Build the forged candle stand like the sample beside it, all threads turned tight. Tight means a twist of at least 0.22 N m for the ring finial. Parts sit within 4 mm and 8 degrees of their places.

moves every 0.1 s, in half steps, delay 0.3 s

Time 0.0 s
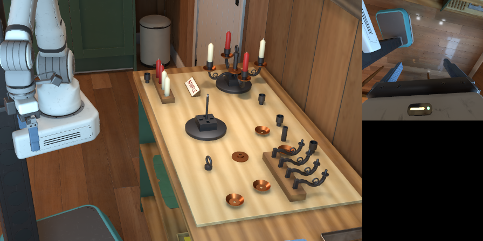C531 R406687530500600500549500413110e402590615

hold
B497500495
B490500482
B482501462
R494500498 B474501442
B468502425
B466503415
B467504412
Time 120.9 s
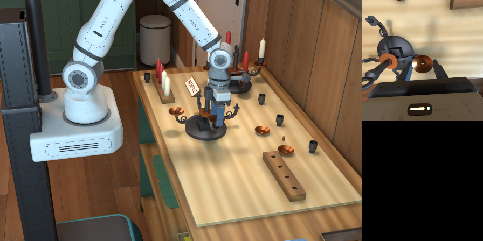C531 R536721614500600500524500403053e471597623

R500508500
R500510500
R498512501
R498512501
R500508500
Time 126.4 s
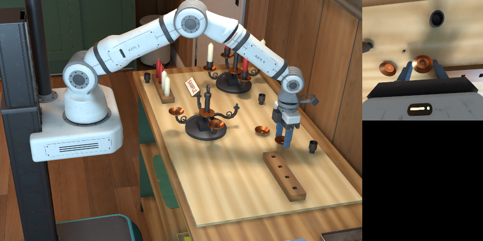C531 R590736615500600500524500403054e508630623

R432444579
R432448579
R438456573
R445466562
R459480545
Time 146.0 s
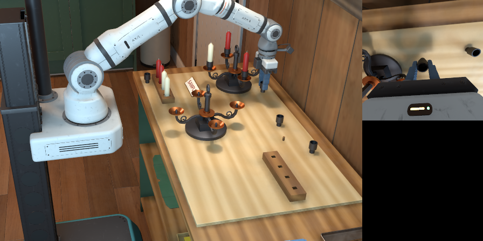C531 R586724691500600500524500403026e504633660

R443462415
R433476401
R431492393
R431502393
R436510402
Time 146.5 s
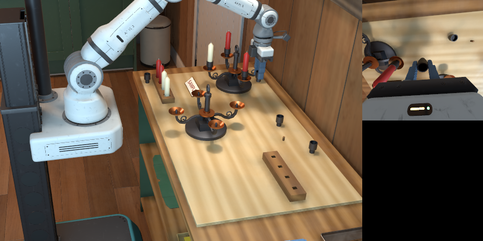C531 R575711674500600500524500403026e493615649

R444514416
R461516439
R476518461500500500500
R489514483
R496508495
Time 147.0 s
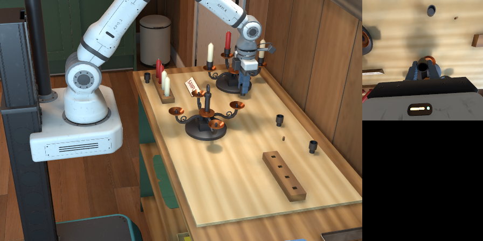C531 R559714650500600500524500403026e483605638

hold
hold
R500500500
hold
hold
hold
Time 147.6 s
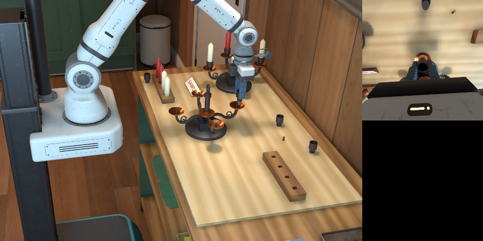C531 R558716648500600500524500403026e482604637

hold
R498500501
R496502499
R494504500499500502500
R493504498
R496506499
R493504498501500502500
R496504499
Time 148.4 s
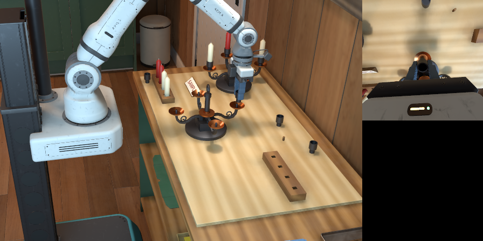C531 R557717648499600499524500403026e482605637

R498504499
R500504500
R500504500
R500506500
R498508501
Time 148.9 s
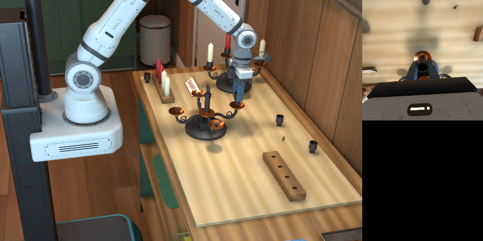C531 R556718648498600499524500403026e483605637

R498510499
R498510499
R498510501
R498510501
hold
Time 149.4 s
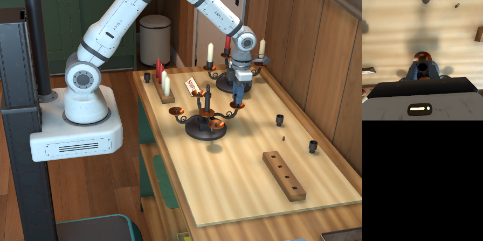C531 R556721648498600500524500403026e484606637

R499502498
hold
hold
hold
R498502501500500500511
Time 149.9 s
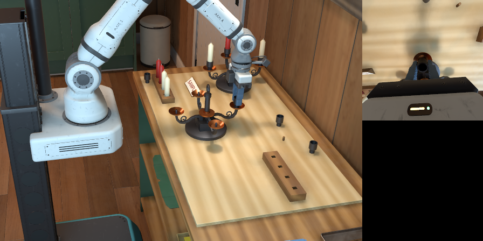C531 R556722648498600500524500403026e485606637

hold
hold
hold
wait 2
R500490500
R502474499
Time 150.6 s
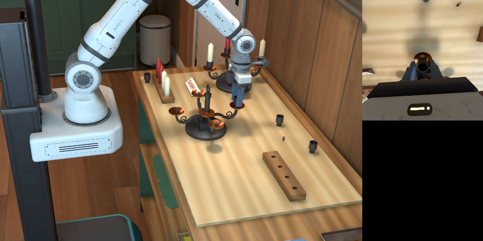C531 R556722648498600500524500403037e485606637

R506460498500500500506
R512456492
R528464481499500498500
R553480468501500496500
R576496454501500496500
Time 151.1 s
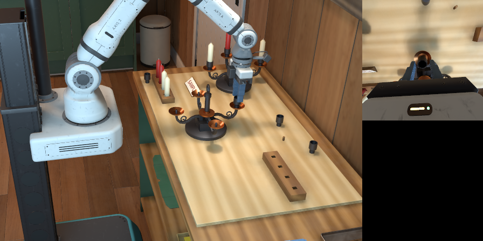C531 R557716647498600500524500403037e483605637

R592510444501500496500
R599520439501500496500
R599528439502500493500
R599532439502500493500
R598534438500500494500
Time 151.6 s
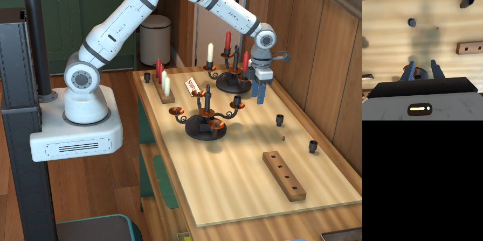C531 R577715635502600500524500403043e494613631

R598538438500500494500
R597540440500500494500
R590542444500500494500
R579542451500500494500
R564538462500500494500
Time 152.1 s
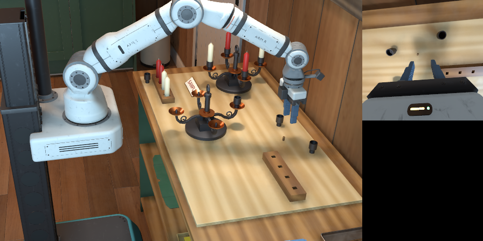C531 R601723620506600502524500403043e508630625

R543530475501500496500
R523522487
R509512495
R502506499
hold
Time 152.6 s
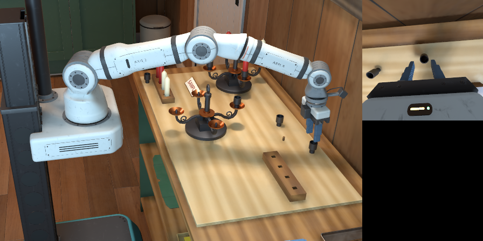C531 R618733609509600502524500403043e521659618

R500502500
hold
hold
hold
R500508500
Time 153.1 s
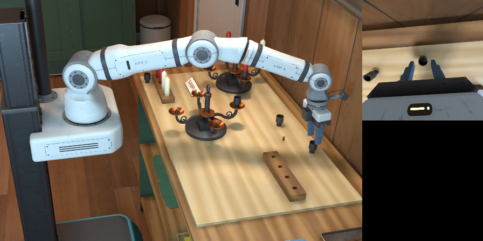C531 R618734609510599502524500403043e522660618

R500518500
R501530498
R501534498
R500530500
R498522501499500498477
R498514501
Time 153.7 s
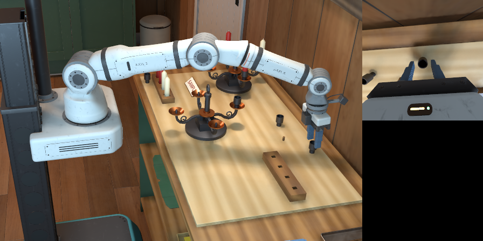C531 R619740609510600502524500403043e522663618

hold
hold
hold
hold
hold
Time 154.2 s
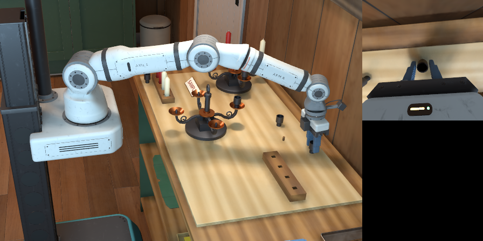C531 R618743609510599502524499403026e522663618

R500498500500500500494
hold
R500500500
hold
R498496501
R496484501
R490468501
R465458502
R440454503
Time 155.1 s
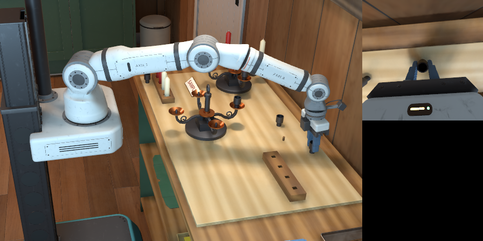C531 R618743609510599502524499403026e522662618

R414450505
R398452507
R390454508
R388458508
R388462508
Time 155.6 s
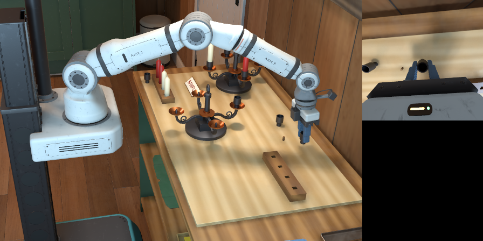C531 R607733610511599502524499403026e514641619

R386464509
R385466507
R385468507
R388470508
R390472508
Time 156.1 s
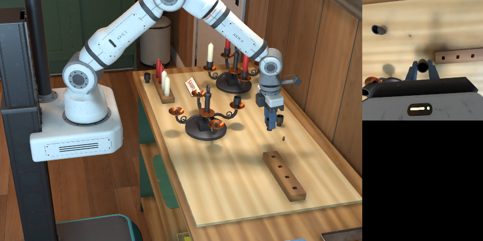C531 R574721612511599502524499403026e489609621

R398478507
R412486505
R437496504
R459504504
R480508502
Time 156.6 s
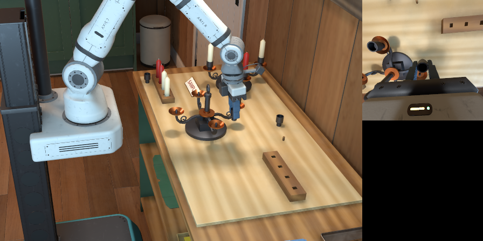C531 R546715614511599502524499403026e467596623

hold
R500502500
R502502499
hold
hold
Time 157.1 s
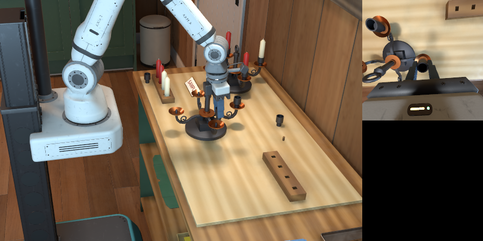C531 R538716615510599502524500403026e464594623

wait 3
R498500501
R496504499502500501500
R493506498
R493506498
R493506498502500499500
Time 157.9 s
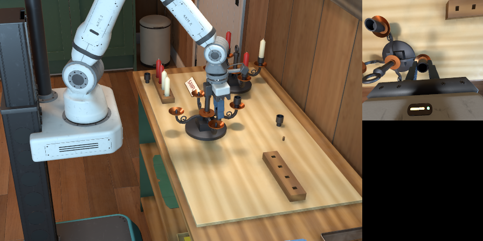C531 R538716615510599503524500403026e465594623

R493506498
R495506497
R498504499
R500504500
R500506500
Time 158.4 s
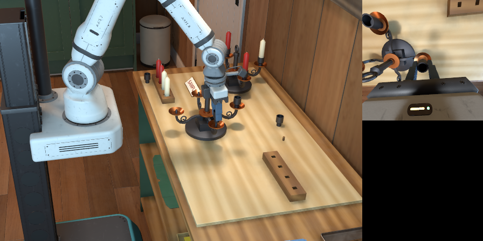C531 R536718614510599504524502403026e465595622

R500506500
R498508501
R498510501
R500512500
R500510500501500502500
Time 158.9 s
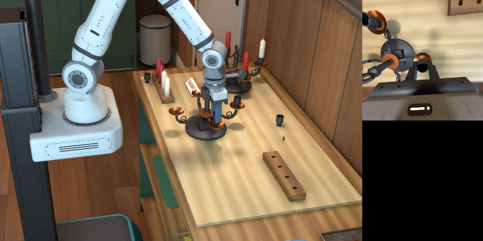C531 R536720614510599504524502403026e466595622

R500508500
R500506500
hold
hold
hold
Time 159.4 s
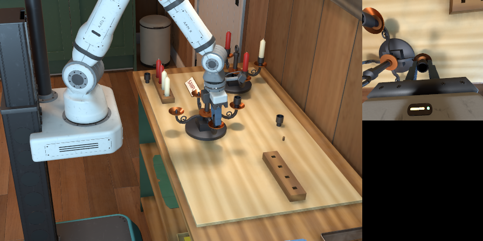C531 R536723614509599504524502403026e468596622

R500500500500500500511
hold
hold
hold
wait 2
R500492500
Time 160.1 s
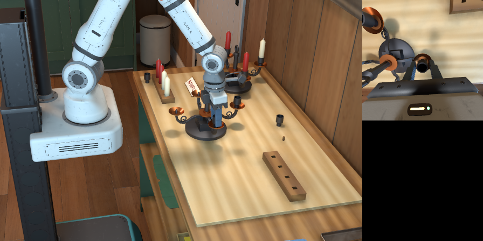C531 R536723614509599504524502403037e468596622

R500476500
R502460501500500500506
R511450507
R528456519
R554472534499500502500
R576492546499500504500
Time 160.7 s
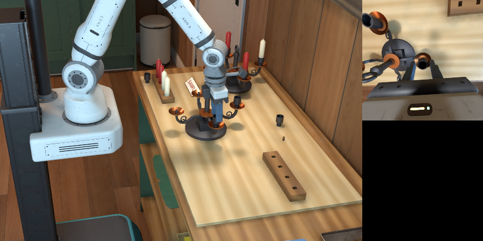C531 R536717615509599504524502403042e465595622

R591508554497500505500
R597520559497500505500
R597528561499500504500
R597532559499500502500
R596536557499500502500
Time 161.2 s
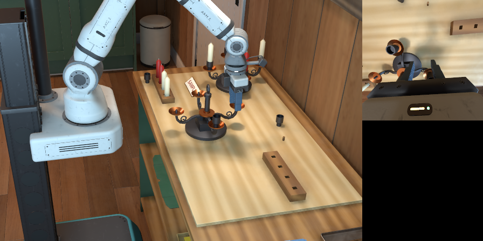C531 R554713626506600503524501403043e473599626

R594540558499500502500
R594544556499500502500
R586544552499500502500
R576542546499500502500
R559538537
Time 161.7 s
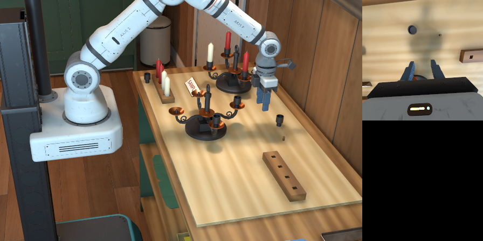C531 R580722641502600501524500403043e496616634

R538532524500500500500
R520524513
R509514503
R502506501
hold
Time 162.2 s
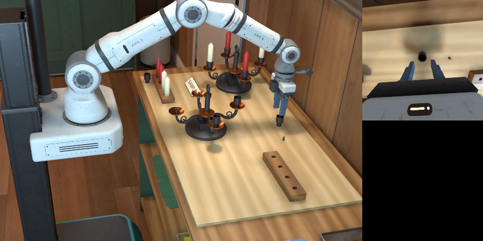C531 R596732651500600500524500403043e511636640

hold
R500500500
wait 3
R500508500
R502518499
R502530499
R501534498
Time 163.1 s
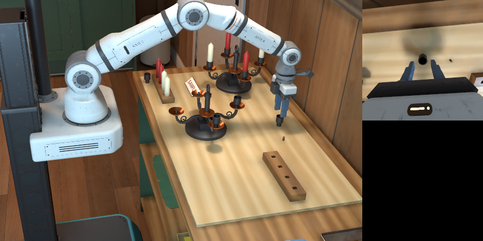C531 R597734652500600500524500403043e512638640

R499532498
R500522500500500500477
R500512500
hold
R500502500
